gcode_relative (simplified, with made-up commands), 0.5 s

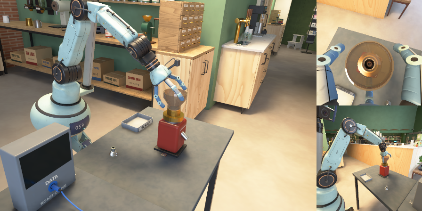R 616 7 259, 61 22 -77, -7 -94 -33, 125, tips 0 -71 146, 61 35 147, -61 35 147. Base. Camera 1003 -848 626, -44 80 -40, 86 50 5

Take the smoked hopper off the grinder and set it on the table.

G91 G1 X0.0 Y0.0 Z0.0 A0.0 B0.0 C0.0 S95.7
M100 (thumb) 0.0 14.4 -0.4
M100 (index) -15.0 -9.0 -0.2
M100 (middle) 15.0 -9.0 -0.2
